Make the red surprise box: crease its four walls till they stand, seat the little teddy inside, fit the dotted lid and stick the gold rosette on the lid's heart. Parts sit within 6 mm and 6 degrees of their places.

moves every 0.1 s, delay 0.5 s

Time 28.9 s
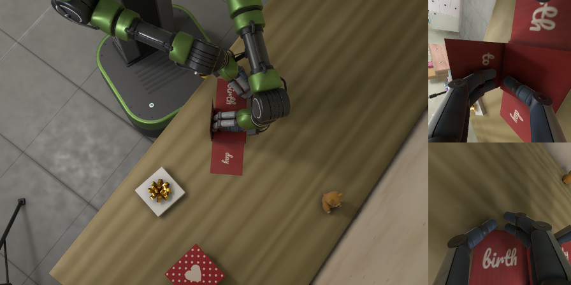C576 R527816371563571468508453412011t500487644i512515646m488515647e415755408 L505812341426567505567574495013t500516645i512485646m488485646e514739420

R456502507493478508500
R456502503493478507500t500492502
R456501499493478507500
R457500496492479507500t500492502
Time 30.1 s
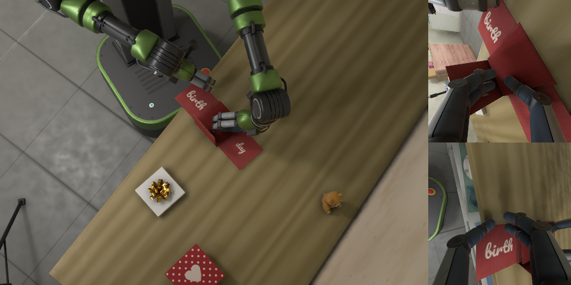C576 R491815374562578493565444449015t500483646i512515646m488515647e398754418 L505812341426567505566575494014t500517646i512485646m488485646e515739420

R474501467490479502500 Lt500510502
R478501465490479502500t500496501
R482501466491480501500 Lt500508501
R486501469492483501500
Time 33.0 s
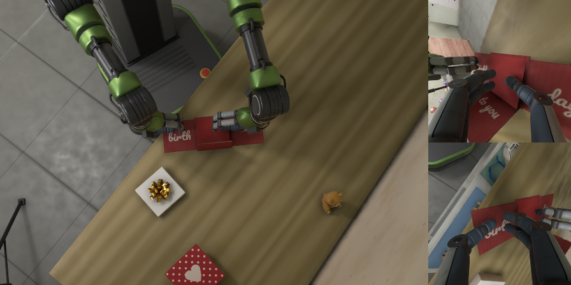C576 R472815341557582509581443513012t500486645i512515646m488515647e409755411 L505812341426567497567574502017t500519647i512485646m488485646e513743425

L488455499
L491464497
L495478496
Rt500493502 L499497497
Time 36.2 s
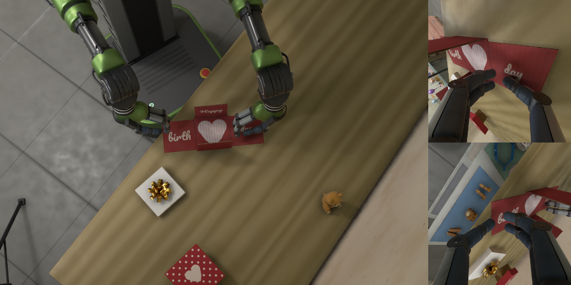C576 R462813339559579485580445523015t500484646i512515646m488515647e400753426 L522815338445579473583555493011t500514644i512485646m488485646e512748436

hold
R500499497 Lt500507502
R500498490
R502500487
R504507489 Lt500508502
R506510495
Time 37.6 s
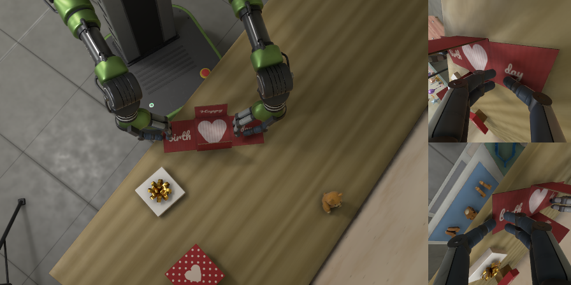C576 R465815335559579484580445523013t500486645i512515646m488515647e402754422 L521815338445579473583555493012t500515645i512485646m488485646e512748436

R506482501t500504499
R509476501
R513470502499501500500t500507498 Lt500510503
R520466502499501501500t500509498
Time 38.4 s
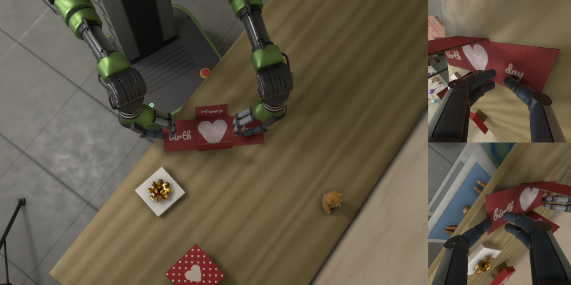C576 R468807336558580484581446522020t500478647i512515646m488515647e402754420 L522814338445579473583555493013t500516646i512485646m488485646e512748436

R548486509501499497500t500502500 Lt500509502
R543494509503498494500t500500501
R534503507505498492500t500498501
R525509505508498491500t500497501
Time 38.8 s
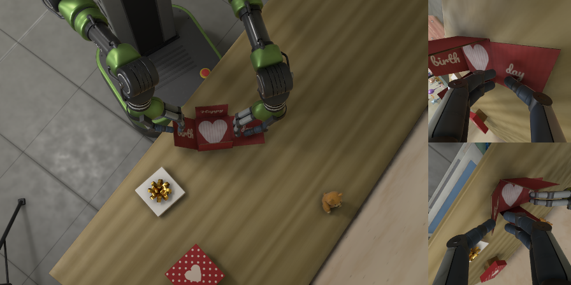C576 R479795337556581483582448522010t500488644i512515646m488515647e405755415 L522814338445579473583555493013t500516646i512485646m488485646e512748436

R520512503509498491500t500496501
R520518504511498489500t500496501
R522527505513498487500
R521534506513498488500t500497500
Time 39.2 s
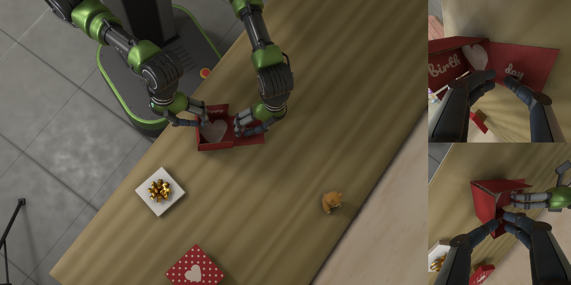C576 R493793339561578487579442522010t500489645i512515646m488515647e411755409 L522814338445579473583555493013t500516645i512485646m488485646e512748436

R517537506513499493500t500498500
R512533505510500497500
R508527503507500500500
R504519502
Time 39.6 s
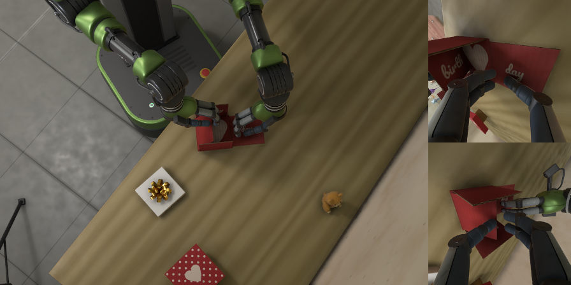C576 R500799340570572497571432516013t500485645i512515646m488515647e413755406 L522814338445579473583555493013t500516645i512485646m488485646e512748436

R502510501 L499503502
hold
Lt500510502
Rt500496502
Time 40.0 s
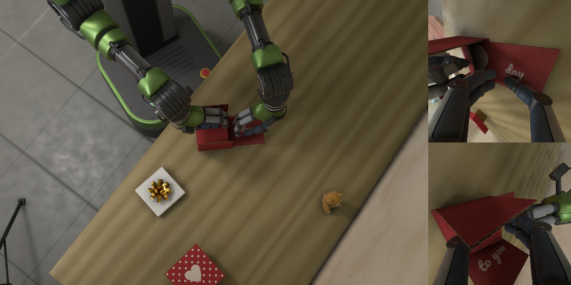C576 R505810342574567506567426507015t500484645i512515646m488515647e416754403 L522814338445579473583555493013t500516645i512485646m488485646e512748436

hold
Lt500509503
Rt500495502
hold
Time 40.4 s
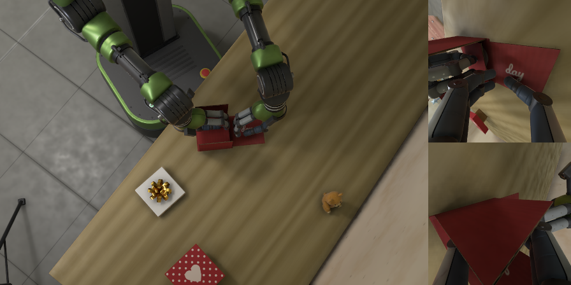C576 R505812342574567507567426506012t500486644i512515646m488515647e417754402 L522814338445579473583555493014t500516645i512485646m488485646e512748436

Rt500494502
hold
Rt500493503
hold
Rt500493503
hold
Rt500492502 Lt500509503
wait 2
Rt500491502
hold
Rt500491503
R499499500
R498494500
R495485500497500500500
R491476501493500499500
R485467501490500500500t500500499
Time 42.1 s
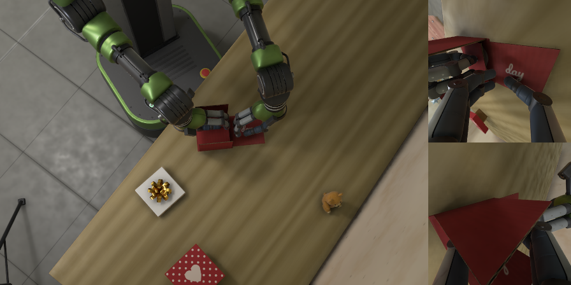C576 R506812342574567507567426507014t500485645i512515646m488515647e417754402 L522814338445579473583555493013t500516646i512485646m488485646e512748436

R480463501488500501500t500505498
R473467500487501506500t500506498
R469476500487502511500t500505499
R472491499489503514500 Lt500510502
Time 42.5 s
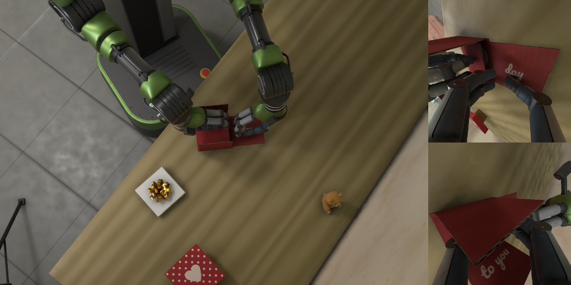C576 R504808342574567505567426509021t500477648i512515646m488515647e416755403 L522814338445579473583555493013t500515646i512485646m488485646e512748436

R477503498491503515500
R480511497494502511500
R481511495495501506500
R484507496 Lt500510503
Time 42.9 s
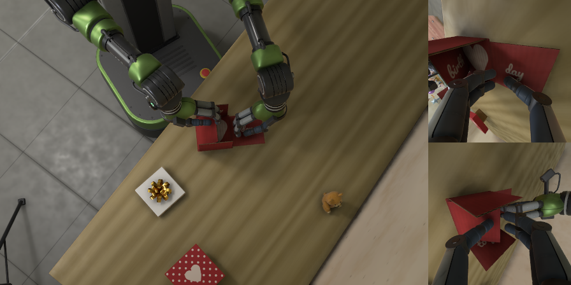C576 R496797342570571494571432518016t500482646i512515646m488515647e410755410 L522814338445579473583555493013t500516646i512485646m488485646e512748436

R489501498498500500500
R495491502499500498500
R500482504500500496500
R502476503501501495500 Lt500510503
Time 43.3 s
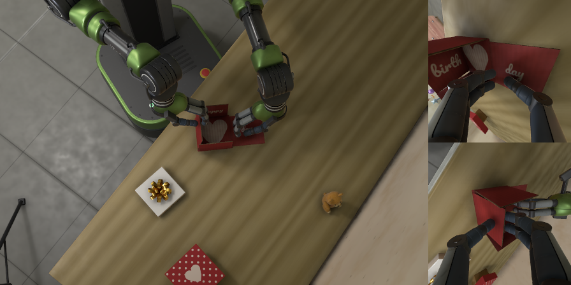C576 R487800340559579486580444522014t500484646i512515646m488515647e408755412 L522814338445579473583555493013t500516645i512485646m488485646e512748436

R502475501502504494500
R500478495504510493500
R499482490506515491500 L498502502
R502486485507519491500 L496498502
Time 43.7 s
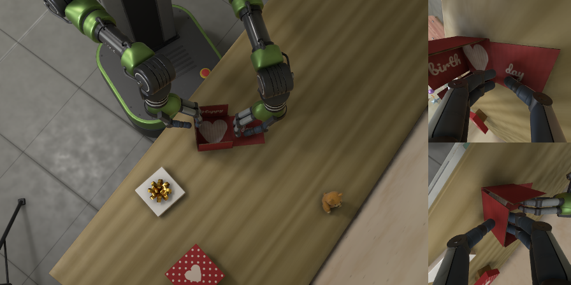C576 R486796340561578485579443523014t500484646i512515646m488515647e406755414 L522814338445579473583555493013t500516645i512485646m488485646e512748436

R507490482507521490500 L494493502
R513494480506521491500 L495488502
R518498480505522490500 L500484501t500506501
R521500480505522491500 L514488499t500498499
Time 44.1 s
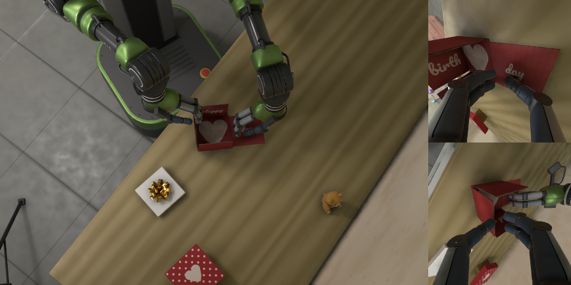C576 R486790339565574482576436513014t500484646i512515646m488515647e406755414 L522814338445579473583555493014t500516646i512485646m488485646e512748436

R522501480505522490500 L529495497t500492498
R521501481505520491500 L540502496
R520502482504518492500 L543506496t500494498
R515505486503514494500 L535507497t500497499
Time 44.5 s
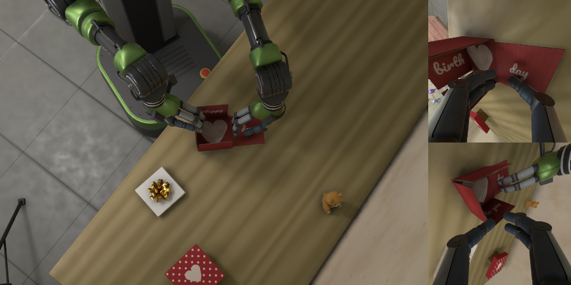C576 R491787331567567469567427487014t500484646i512515646m488515647e409755410 L521810338445579473583555493023t500525648i512485646m488485646e512749437

R510508490502511496500 L525507500
R505511494501506497500 L512505502
R502511497 L505502502
R500508499
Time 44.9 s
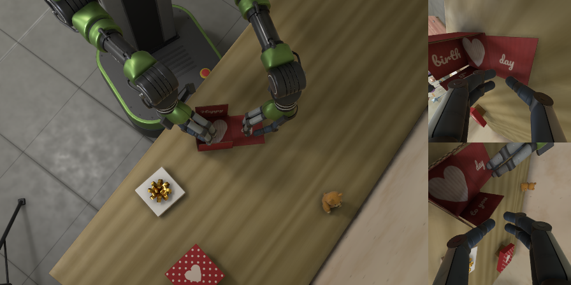C576 R498788324565563457554422469014t500484646i512515646m488515647e413755406 L534811336445579473583556493015t500517646i512485646m488485646e517746433

Rt500499500
R500503500
Rt500496501
hold
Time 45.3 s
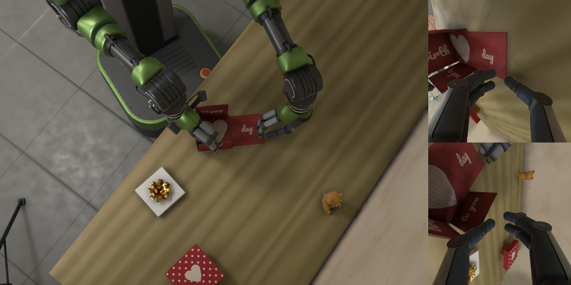C576 R500791321564561453549421464013t500485645i512515646m488515647e415755404 L538813336445579473583556493014t500516646i512485646m488485646e519745431

Rt500495501
hold
Rt500494501 L499500500
L498505501500499500500
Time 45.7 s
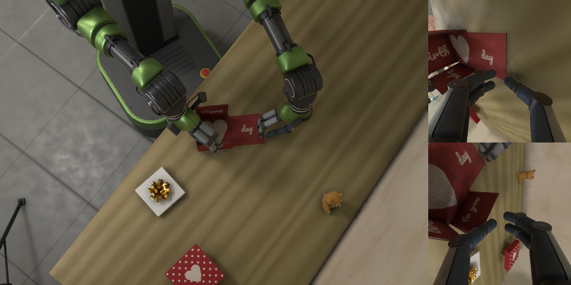C576 R500791321563561453549421464011t500487645i512515646m488515647e415755404 L538813337445579473583555493014t500516646i512485646m488485646e520744430

Rt500493502 L496508501500498500500
L494508501
Rt500493502 L493504500
Rt500493502 L492502500
Rt500492502 L492501500
L494498500
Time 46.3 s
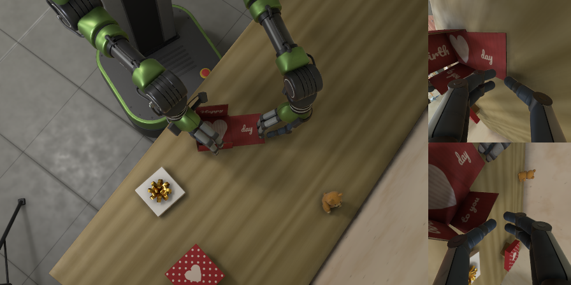C576 R500791321563561453549421463012t500486644i512515646m488515647e415755404 L538814337445579473583555494014t500516646i512485646m488485646e519745431

L495496500t500502500
Rt500492503 L495493500t500501500
L495489500t500499500
Rt500491503 L495484500
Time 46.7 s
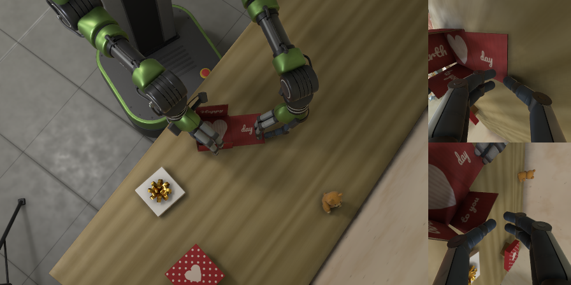C576 R500791321564561453549421464013t500486645i512515646m488515647e415755404 L536815336446579472583555494012t500515645i512485646m488485646e518745431

L493479499t500496499
L488473499500500499500t500494499
L482468498
Rt500490502 L474466497500500499500t500493498
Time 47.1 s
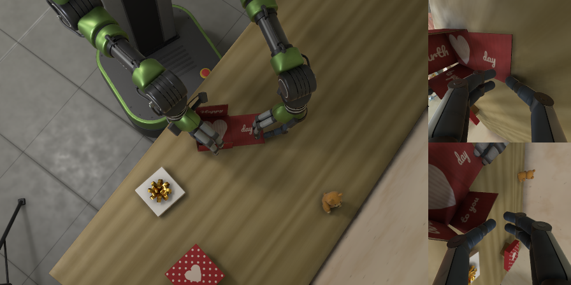C576 R500791321564561453549421464013t500485645i512515646m488515647e415755404 L535813336446579472583555495017t500520646i512485646m488485646e518745432

L468467496t500491498
L460471495500501502500t500491498
Rt500490503 L456476495500501504500
L452483499499502506500
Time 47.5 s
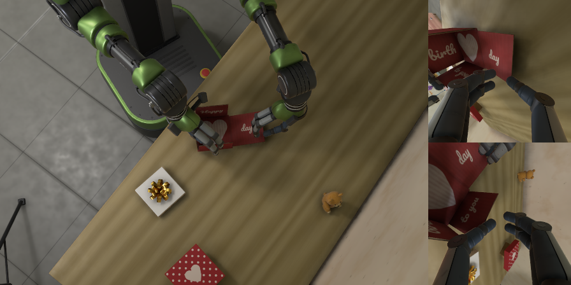C576 R500791321564561453549421464013t500485645i512515646m488515647e415755404 L534806336447580472584554495018t500521647i512485646m488485646e516746433

Rt500489503 L451492502500502508500t500500501
L453506504505503513500t500501500
L457518505510503516500t500502500
L463529505512503517500t500503500
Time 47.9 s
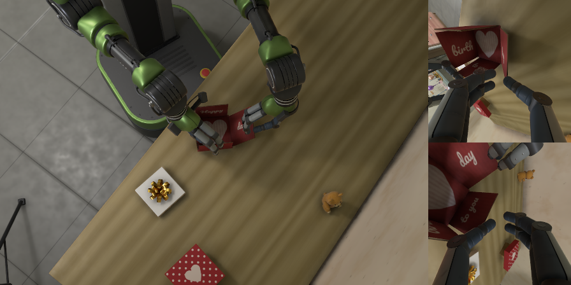C576 R500791321564561453549421464013t500485645i512515646m488515647e415755404 L523795335448580472584553495009t500512644i512485646m488485646e512747434

Rt500489503 L469535503512502515500t500503501
L476537502512501510500t500503501
L484535500511500505500
L490530499508500502500t500502501
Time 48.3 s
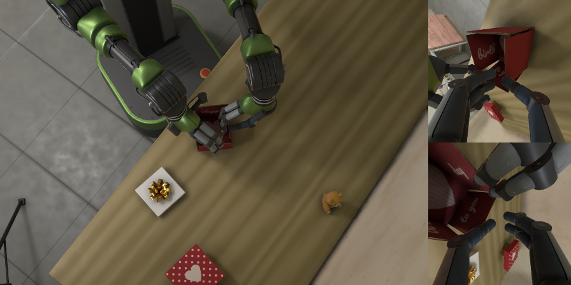C576 R500791321564561453549421464014t500484645i512515646m488515647e415755404 L507794336439575476578562494009t500512645i512485646m488485646e509747434

L494523499
Rt500489503 L497513500502500500500
Lt500501500
Lt500503501
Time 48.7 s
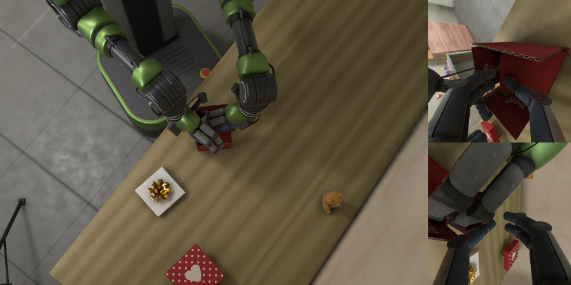C576 R500791321564561453549421464014t500484645i512515646m488515647e415755404 L497805337427567488567574503012t500515645i512485646m488485646e510744426

Rt500489503 Lt500504501
Lt500505501
hold
R499505504 Lt500506502
